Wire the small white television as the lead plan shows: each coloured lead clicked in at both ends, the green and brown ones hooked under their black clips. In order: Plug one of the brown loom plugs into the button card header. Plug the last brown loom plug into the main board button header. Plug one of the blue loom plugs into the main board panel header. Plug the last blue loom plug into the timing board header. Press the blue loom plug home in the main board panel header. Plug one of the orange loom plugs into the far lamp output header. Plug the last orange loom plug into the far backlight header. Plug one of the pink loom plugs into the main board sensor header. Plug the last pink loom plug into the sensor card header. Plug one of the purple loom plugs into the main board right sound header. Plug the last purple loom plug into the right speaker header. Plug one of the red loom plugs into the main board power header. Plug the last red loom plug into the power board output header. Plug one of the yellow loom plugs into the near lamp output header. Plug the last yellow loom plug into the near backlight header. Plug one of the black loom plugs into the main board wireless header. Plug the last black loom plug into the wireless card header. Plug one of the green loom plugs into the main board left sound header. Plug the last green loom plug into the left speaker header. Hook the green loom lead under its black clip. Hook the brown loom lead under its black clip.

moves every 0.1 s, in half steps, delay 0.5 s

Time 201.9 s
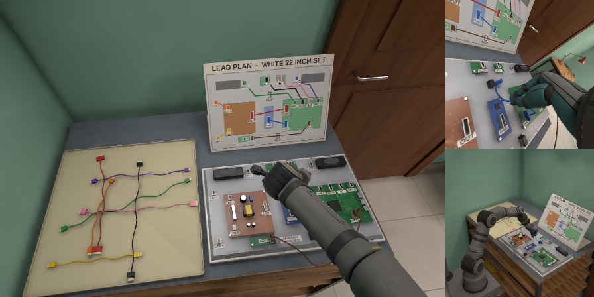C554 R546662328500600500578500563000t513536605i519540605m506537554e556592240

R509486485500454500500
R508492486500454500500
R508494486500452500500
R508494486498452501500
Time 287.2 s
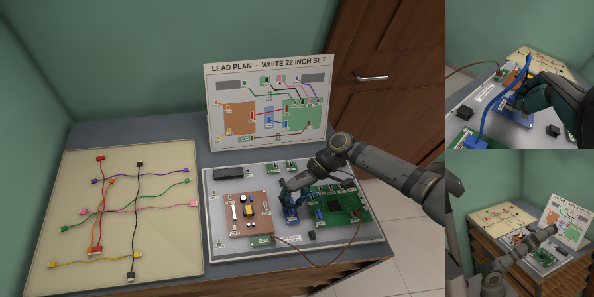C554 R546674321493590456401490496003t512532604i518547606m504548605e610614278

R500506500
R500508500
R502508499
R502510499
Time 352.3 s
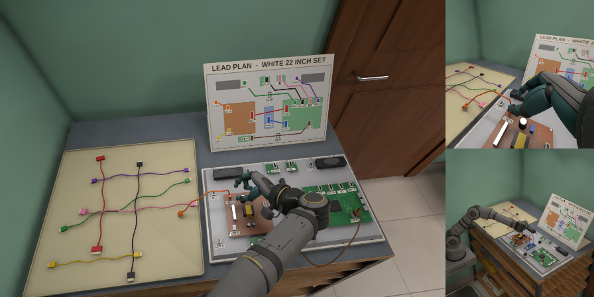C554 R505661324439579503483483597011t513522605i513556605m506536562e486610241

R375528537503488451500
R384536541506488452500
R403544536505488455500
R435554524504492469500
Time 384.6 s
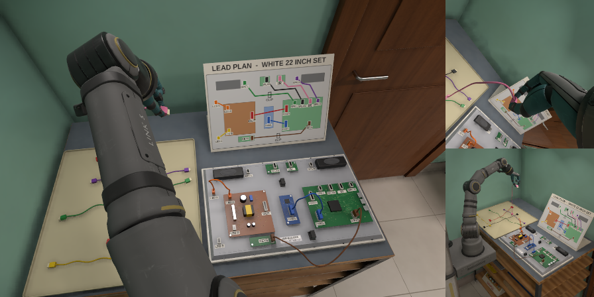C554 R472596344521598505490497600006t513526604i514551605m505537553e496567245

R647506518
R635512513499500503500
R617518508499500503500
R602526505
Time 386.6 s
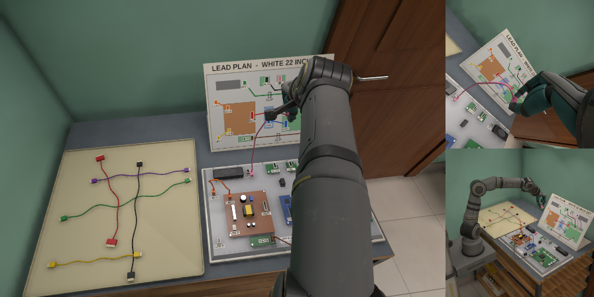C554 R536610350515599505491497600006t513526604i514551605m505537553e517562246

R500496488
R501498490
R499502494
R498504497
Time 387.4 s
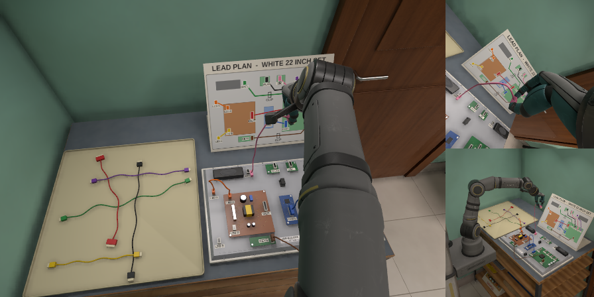C554 R536609347515599505491497600006t513526604i514551605m505537553e518561243

R527526498498500504500
R553554495499500506500
R576576493498500508500
R580582493499500510500
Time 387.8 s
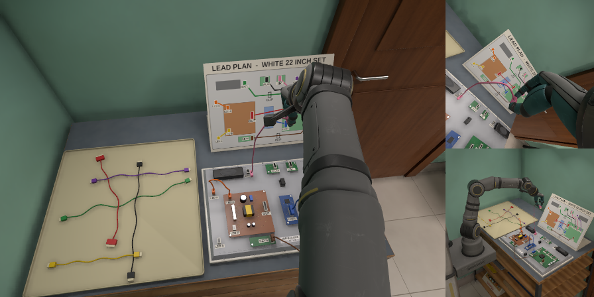C554 R535610347515599505491497600006t513526604i514551605m505537553e518560243

R582582492498500520500
R585582493497500530500e524522558
R587582493496500540500
R587582493496500543500
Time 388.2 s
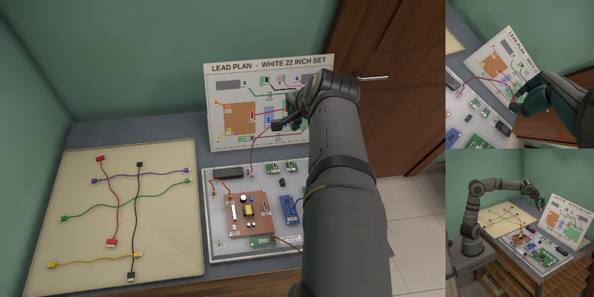C554 R540615347513599504491497600006t513526604i514551605m505537553e519561243

R587582493497500544500
R586584494495500545500
R586584494495500545500
R585586493495500545500
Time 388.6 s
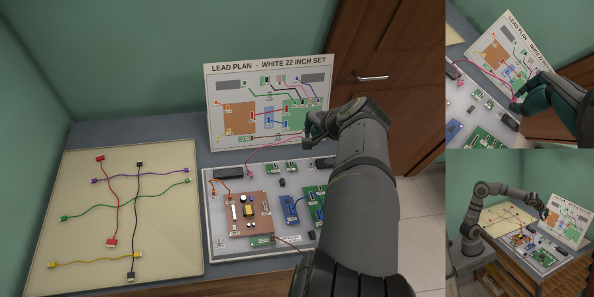C554 R553629345501600502491498600006t513526604i514551605m505537553e522563250

R586586492497500544500
R585586490497500544500
R585586493495502545500
R579584491496502543500
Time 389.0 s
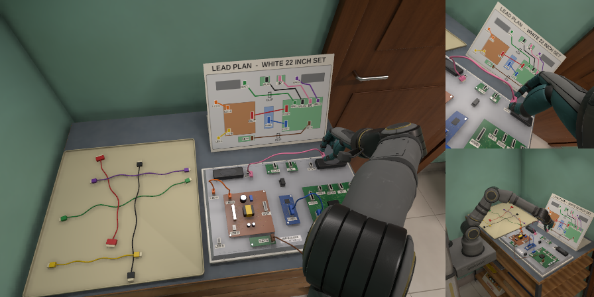C554 R566642344476597499491499600006t513526604i514551605m505537553e531570263

R563578492495502534500
R542568493497500523500
R521552496
R509540499500500504500
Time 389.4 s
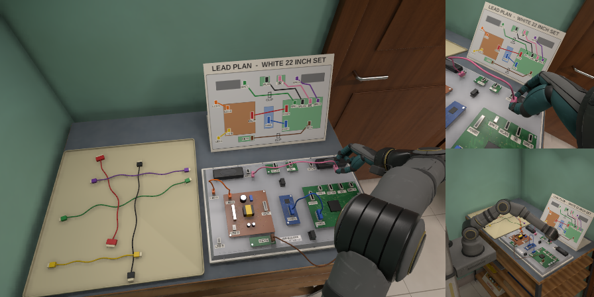C554 R580656342452588497491499600006t513526604i514551605m505537553e547585273

R503524501
hold
hold
hold
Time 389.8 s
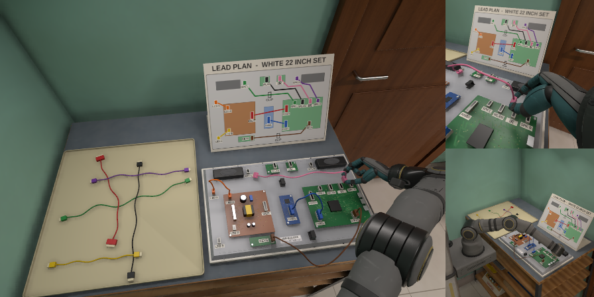C554 R589670341436577495492500600006t513526604i514551605m505537553e564609274

hold
hold
R498498501
Rt500511497
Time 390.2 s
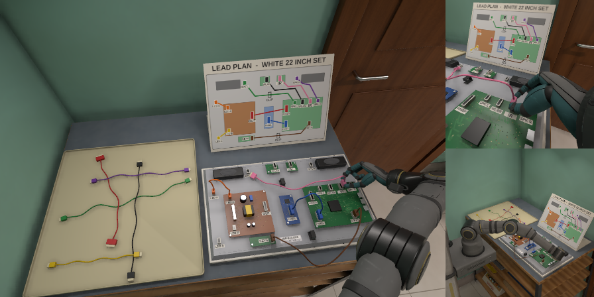C554 R590673341436577495492500600006t513526604i514551605m505537553e565611274

hold
hold
hold
hold
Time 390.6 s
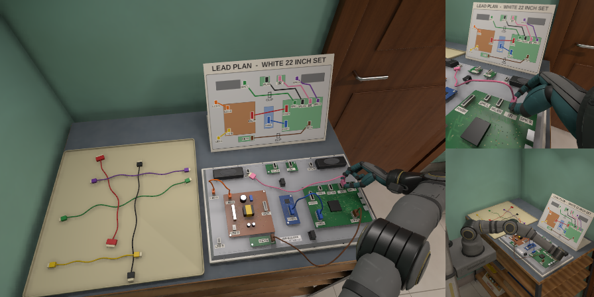C554 R590673341436577495492500600006t513526604i514551605m505537553e565611274

hold
R499502498502502503500
R499504498504502507500
R499506498
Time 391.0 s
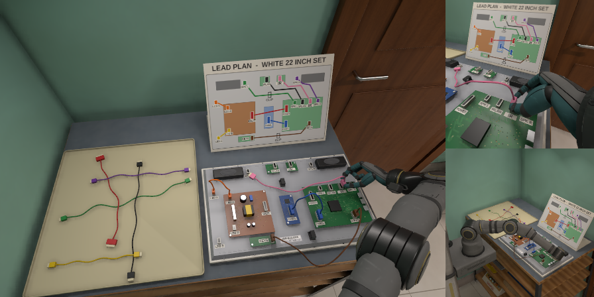C554 R590673341436577495492500600006t512526604i514551605m505537553e565611274

R499506498t502512497
R500506500
R500506500503498501500
R500506500
R499506498503498501500
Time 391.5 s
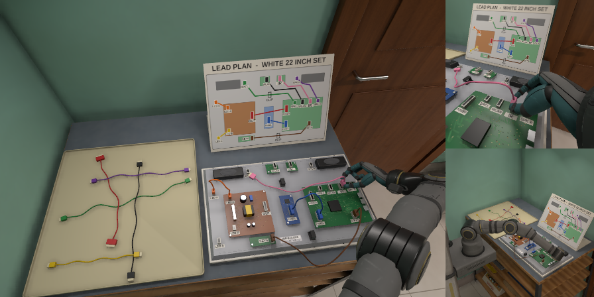C554 R590673341435576496493499600006t512526604i514551605m505537553e566611274

hold
hold
R498504501
hold
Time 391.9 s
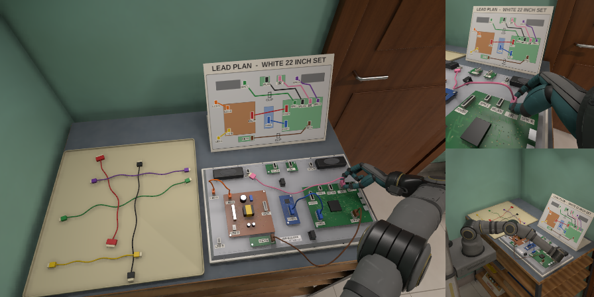C554 R590674341434575497493497600006t512526604i514551605m505537553e566612274

hold
R498504501502500499500t502514495i502485494
R498506501t503522491i504478490
R499508498503498501500t503523490i504477489
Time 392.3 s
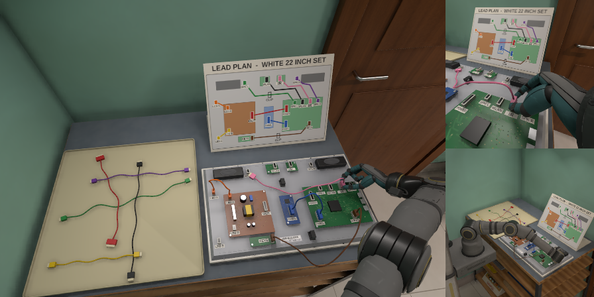C554 R590674340433575498492496600006t513526604i514551605m505537553e567613273

R499508498504496500500t502524490i505476489
R499508498t501523491
hold
hold
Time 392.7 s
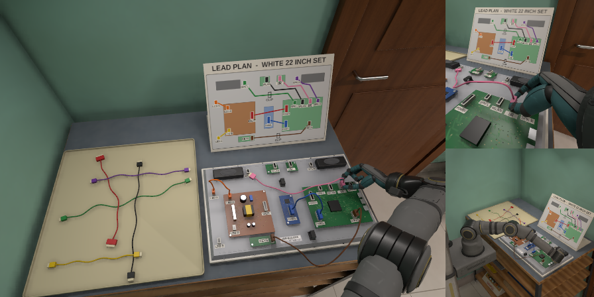C554 R590674340433575498492496600006t513526604i514551605m505537553e567613273

hold
hold
hold
hold
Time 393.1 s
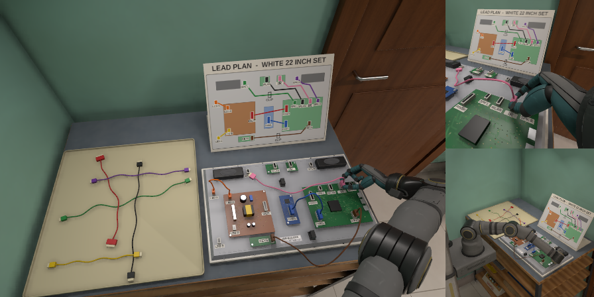C554 R590675340434575499490493599005t514527604i513551605m505537553e567614273

hold
hold
R497510499501500502500
R497512499503498501500
Rt500523491
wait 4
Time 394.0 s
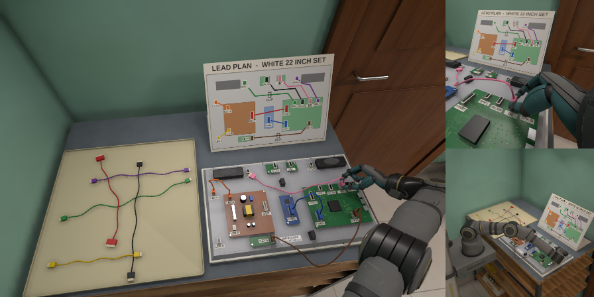C554 R590675340433574499490492599005t515527604i513551605m505537553e567614273

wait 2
R500508500498500504500t500529486i506470483
R500508500496502505500t500531485i506469482
R499510498499500506500i507468482
R499514498504498502500
R497518499508496502500
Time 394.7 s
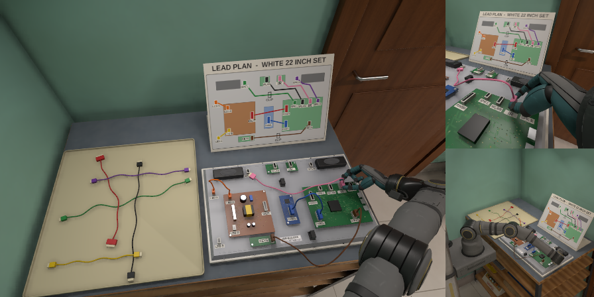C554 R590675340433575500489491599005t514527604i513551605m505537553e568615273

R497520499508494502500
R497520499
hold
R497516499
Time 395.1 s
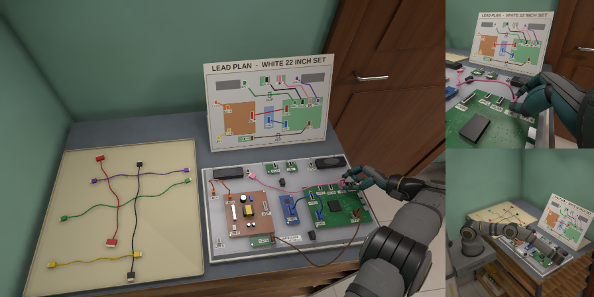C554 R590675340431573500489491599005t512527604i514550605m505537553e569616272

R497512499499500498500
hold
hold
hold
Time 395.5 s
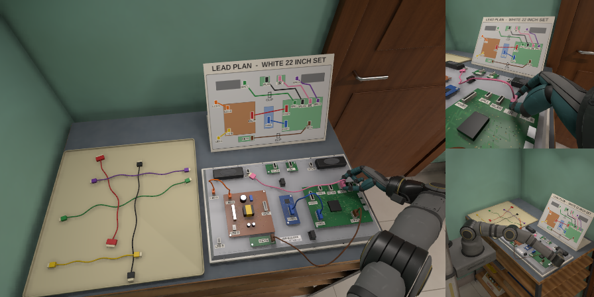C554 R590676340431572501487486598004t513527604i513551605m505537553e570619272

R500504500
R500498500500500500500
R501496502
hold
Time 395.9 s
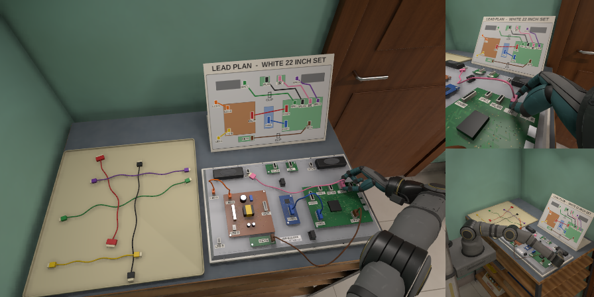C554 R590676340431573501487486598004t513527604i513551605m505537553e570619272

hold
hold
R500500500t501517494i503483493
Rt501500500i500499500
Rt500499500i500501500
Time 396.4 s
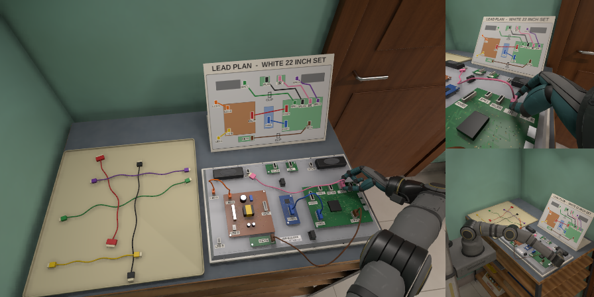C554 R590676340431572501487486598005t513527604i513551605m505537553e569618272

Rt500499500i500501500
Rt499498500i500501500
Rt500498500i500502500
Rt500494500i500506500m500499504
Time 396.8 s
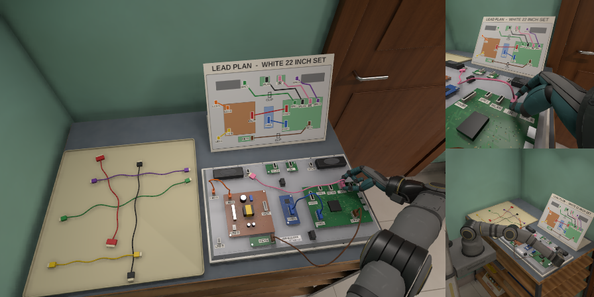C554 R590676340431573501487486598005t512526604i513551605m505537552e569618272

Rt500496500m500499503
Ri500503500m500499506
Rm500500505
Rm500500505
Rm500500502
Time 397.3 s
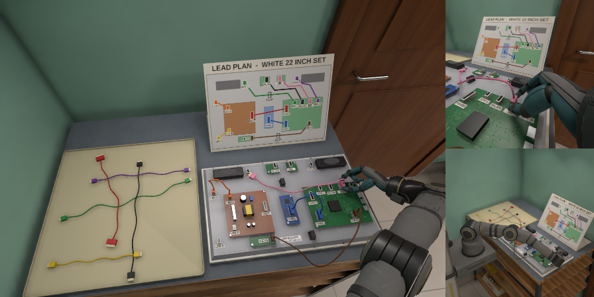C554 R590676340431573501487486598009t513524604i513554606m505537553e569618272

Rm500500502
Rm500500502
hold
hold
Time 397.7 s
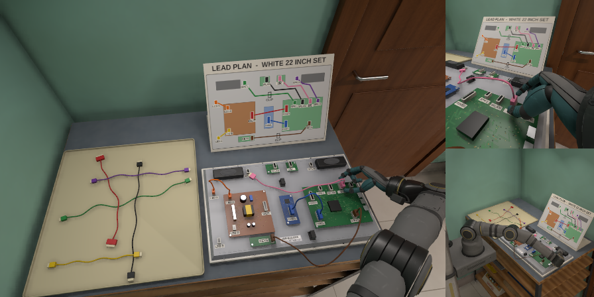C554 R590676340431572501487486598015t513520604i513559606m505536558e570618272

R503490501
R506482501
R510472501
R510466501
R510456501501500497500
R504444500501500494500
R495432496501500483500e466418509
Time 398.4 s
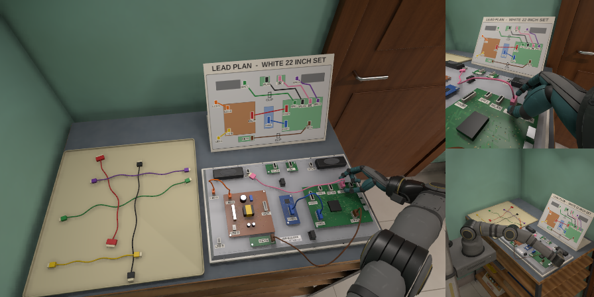C554 R590675340431572501487486598015t513520604i513559606m505536562e570618271

R482422490502500473500
R472416485504500465500
R468420482506500464500
R474442485503498475500
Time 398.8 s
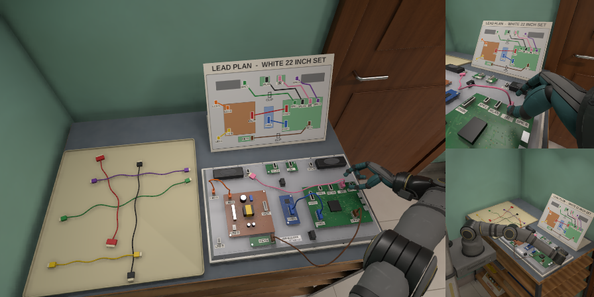C554 R592669340432573501487486598015t513520604i513559606m505536562e570617271

R486468492501498486500
R496490498
R500498500
R500500500500500500500
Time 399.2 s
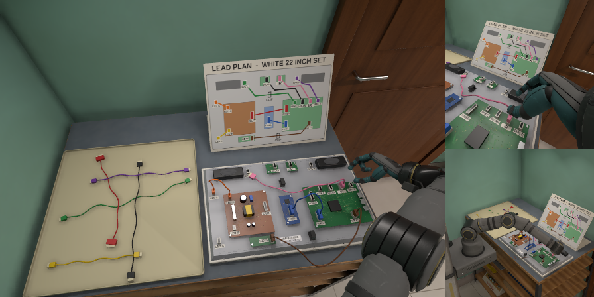C554 R589656338446584503485487598015t513520604i513559606m505536562e560595272

hold
hold
hold
hold
